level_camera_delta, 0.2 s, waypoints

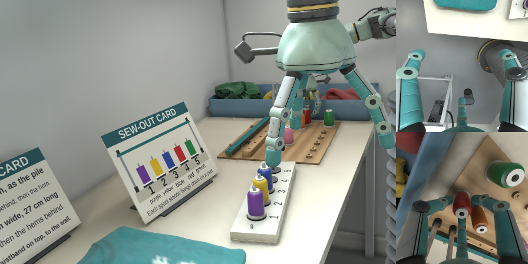R 367 452 1583, 0 100 0, -34 0 -94, 41, tips 0 -28 147, 25 14 147, -25 15 147. L 135 185 525, 0 100 0, -13 0 99, 142, tips 0 82 147, 71 -41 147, -71 -41 147. Camera 506, -3 29 96, 99 11 0

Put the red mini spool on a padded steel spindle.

R500501500500500500491t500506500i495497500m504498500 L500500500500500500500
